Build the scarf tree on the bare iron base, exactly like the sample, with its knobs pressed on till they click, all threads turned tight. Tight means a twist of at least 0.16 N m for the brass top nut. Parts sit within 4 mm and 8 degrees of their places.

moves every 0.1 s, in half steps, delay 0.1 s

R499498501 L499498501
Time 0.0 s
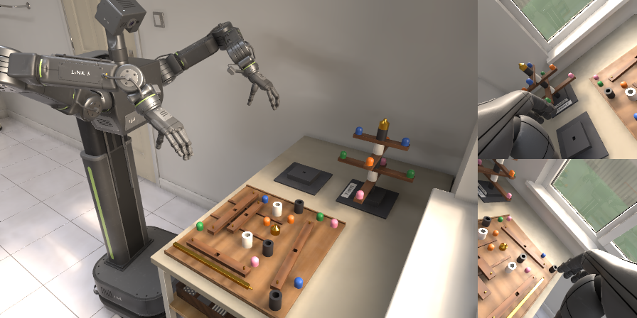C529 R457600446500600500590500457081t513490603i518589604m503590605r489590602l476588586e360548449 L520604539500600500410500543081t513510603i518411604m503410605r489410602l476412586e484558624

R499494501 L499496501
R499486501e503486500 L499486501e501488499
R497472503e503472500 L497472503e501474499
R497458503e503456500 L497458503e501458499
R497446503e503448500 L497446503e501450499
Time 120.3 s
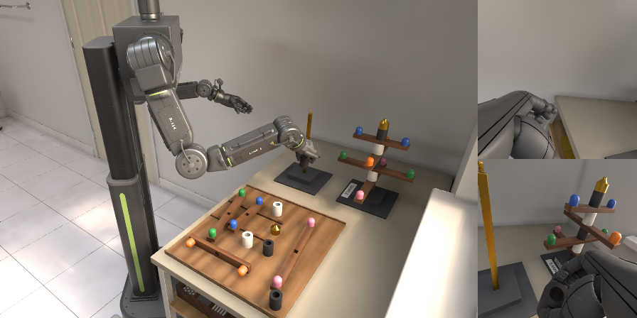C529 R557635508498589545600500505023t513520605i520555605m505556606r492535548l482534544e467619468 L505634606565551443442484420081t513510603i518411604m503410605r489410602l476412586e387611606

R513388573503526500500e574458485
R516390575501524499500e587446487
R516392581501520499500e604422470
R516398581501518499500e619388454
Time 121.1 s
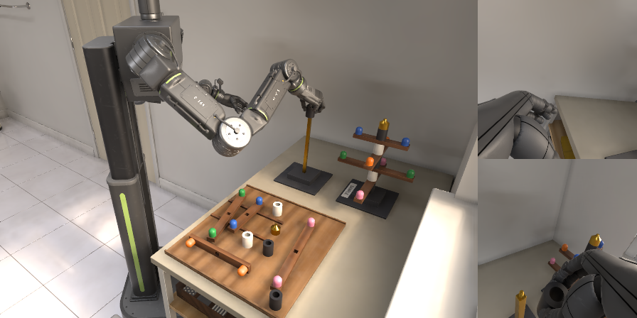C529 R563602533509589544598499482023t513520605i520555605m505556606r492536547l482535543e497593460 L505634606565551443442484420081t513510603i518411604m503410605r489410602l476412586e387611606

hold
hold
R499498499
hold
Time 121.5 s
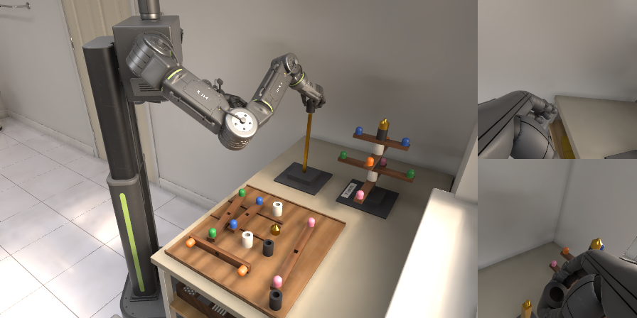C529 R563601534509589545598500482023t513520605i520555605m505556606r492536547l482535543e498592459 L504634606565551443442484420081t513510603i518411604m503410605r489410602l476412586e387611606

R500500508497500500500
R502502526493500498500e521478516
R504504543490500498500e532464525
R507504548487500498500e536458529
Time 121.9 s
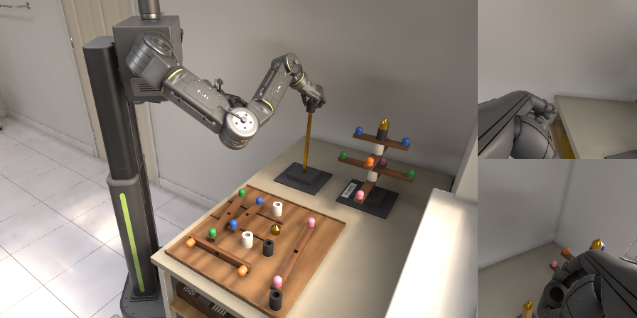C529 R564601536509590543598499482023t513520605i520555605m505556606r492536547l482535543e500589461 L505634606565551443442485420081t513510603i518411604m503410605r489410602l476412586e387611606

R506508541490500498500e529464528
R504512524e518476513
R500516508497500500500e508484500
R497516500e503490494
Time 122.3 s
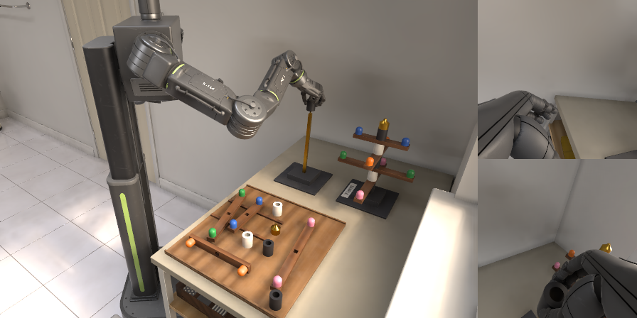C529 R565603542509592538598498482023t513520605i520555605m505556606r492536547l482535543e504584464 L505634606565551443442484420081t513510603i518411604m503410605r489410602l476412586e387611606

R497514497t499517495e502490493
R499514499e503488492
R499524499e502492490
R499542499e499500493
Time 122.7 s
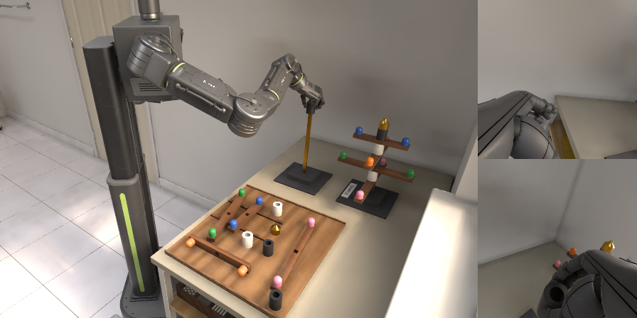C529 R565606542509592538598498482023t513520605i520555605m505556606r492536547l482535543e504583463 L505634606565551443442485420081t513510603i518411604m503410605r489410602l476412586e387611606

R499568499e490516495
R499592499e483532502
R499608499e479542506
R497618500e474550511
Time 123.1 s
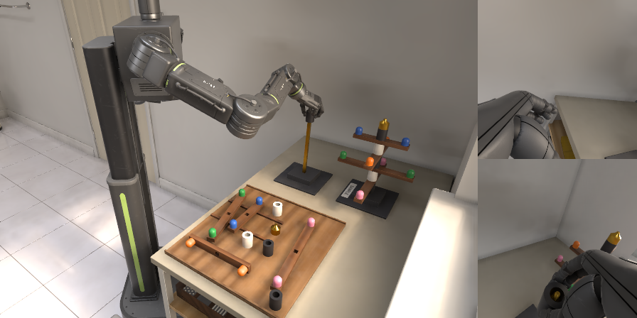C529 R565618542509592538598498482023t512519604i520554605m505556606r492536547l482535543e502587463 L505634606565551443442484420081t513510603i518411604m503410605r489410602l476412586e387611606

R497620500e470556518
R497620500
R497620500
R499620499500500500500
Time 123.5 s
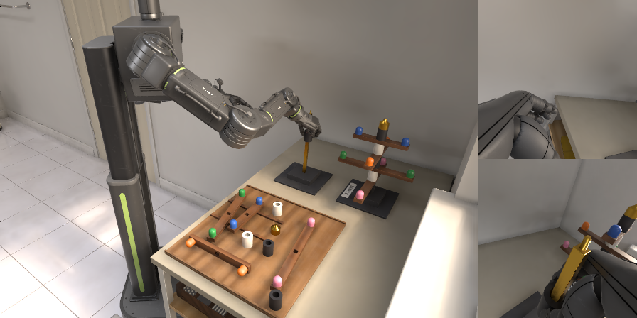C529 R565636543509592538598498482023t512519604i520554605m505556606r492536547l482535543e499593465 L505634606565551443442484420081t513510603i518411604m503410605r489410602l476412586e387611606

R497620500
R497618497e481534538
R496606498t501517496m501490496
R497584500
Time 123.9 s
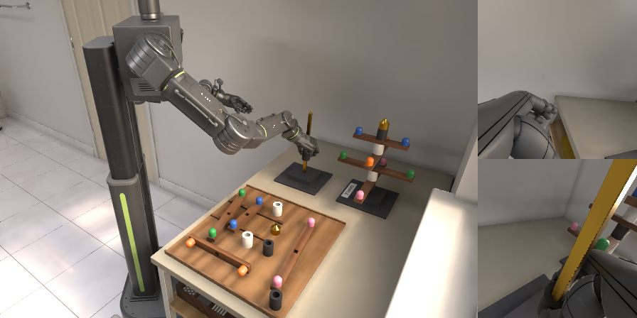C529 R565659542508592538598499482023t512520604i520554605m505556606r492536547l482535543e494602472 L505634606565551443442484420081t513510603i518411604m503410605r489410602l476412586e387611606

R497558500
hold
R499510499
Rt502518495m499491496
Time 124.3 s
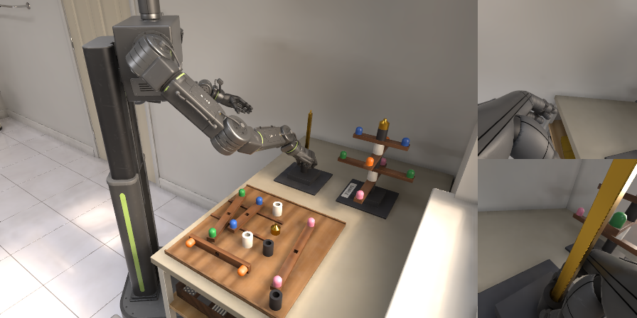C529 R565669543508592538598498482023t512519605i520554605m506556605r492536547l482535543e492604476 L505634606565551443442484420081t513510603i518411604m503410605r489410602l476412586e387611606

hold
hold
hold
hold
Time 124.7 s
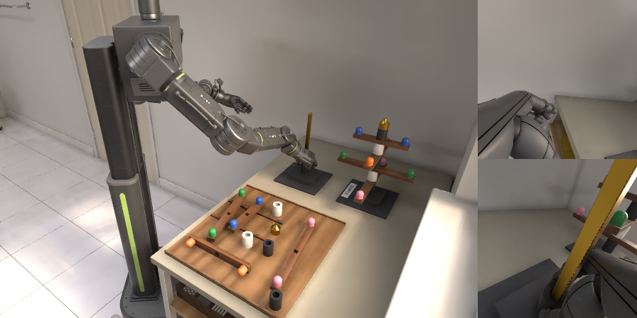C529 R565669542509592538598498482023t513519605i520554605m505556605r492536547l482535543e492604476 L505634606565551443442484420081t513510603i518411604m503410605r489410602l476412586e387611606

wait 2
Rt501509498i499496499m500495498
R499498499500498500500t499500500i500499500m500499500
Rt500499500i500501500m500501500
Rt500499500i500502500m500502500
Rt500499500i500503500m500503500
R497496494t500498500i500503500m500503500
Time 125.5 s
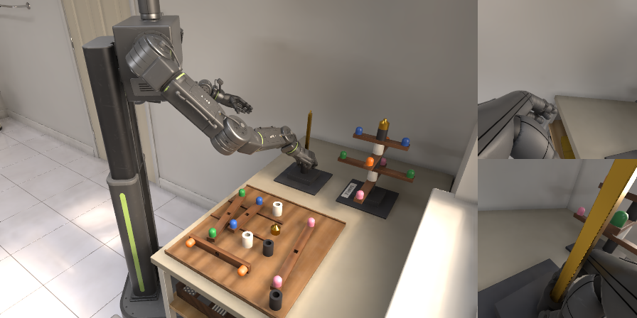C529 R565669542508592538598498483027t513517605i520556605m505558605r492536547l482535543e492604476 L505634606565551443442484420081t513510603i518411604m503410605r489410602l476412586e387611606

R494484476t500493500i500510500m500508500r500500502l500499503
R489472453500502500500t500492500i500512500m500510500r500499503
R481474419500504500500t500494500r500498506l501498505
R475482392500504500500l500499503e477488397
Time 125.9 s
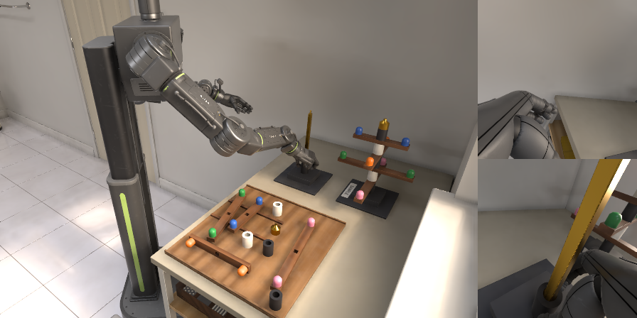C529 R565666538509592537598498482043t513511605i520566606m506567605r492535549l482534545e491603468 L505634606565551443442484420081t513510603i518411604m503410605r489410602l476412586e387611606

R470492375497506500500l500500502e469484392
R467498369496508501500r500500502l500500501e463480394
R467500369496512501500r500500502l500500501e458480403
R467500369496512501500l500500501
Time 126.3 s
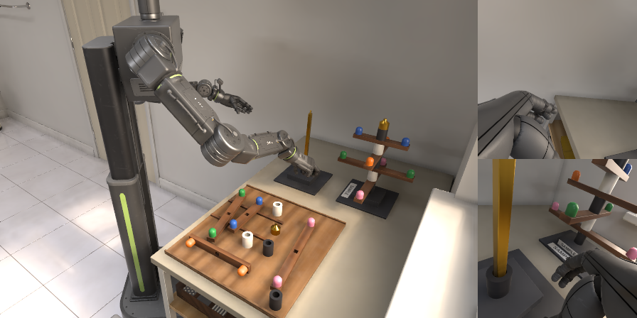C529 R560665520510593536598498479048t513509605i520569605m506569605r492534553l482534548e487602454 L505634606565551443442484420081t513510603i518411604m503410605r489410602l476412586e387611606

R467500369496514504500r500500502l500500501
R468500370496514504500l501499502
R468500370494514503500
R468502370494514503500e457462431
